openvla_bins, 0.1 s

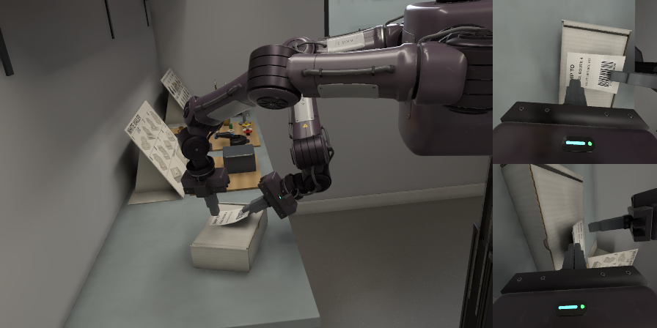R 4 122 1068, -80 45 39, -55 -80 -21, 0. L -83 122 1063, 20 83 53, 96 -6 -27, 0. Base. Camera 1476, -8 -92 -38

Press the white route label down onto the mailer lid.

129 131 129 128 128 128 0 130 129 134 128 128 128 2 128 128 128
